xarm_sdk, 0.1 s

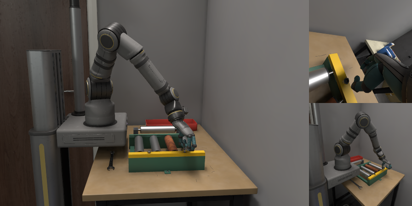R 407 -226 96, 1 1 -100, 43 -90 0, 14, tips 14 21 91, 14 58 91, 5 36 63. Base. Camera 207 -1098 465, 9 97 -21, 100 -8 1
arm.set_servo_cartesian([407.4, -225.9, 96.0, -179.7, -0.6, 25.5])
arm.set_gripper_position(147)
arm.move_thumb(14.4, 20.7, 90.7)
arm.move_index(14.1, 58.3, 91.4)
arm.move_middle(5.1, 36.3, 62.5)
base.move(0.0, 0.0, 0.0)

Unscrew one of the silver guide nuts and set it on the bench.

arm.set_servo_cartesian([406.1, -209.7, 94.9, -179.9, -0.1, -9.2])
arm.set_gripper_position(148)
arm.move_thumb(14.4, 20.5, 90.7)
arm.move_index(14.1, 58.3, 91.3)
arm.move_middle(5.1, 36.4, 62.7)
base.move(0.1, 0.0, 0.0)
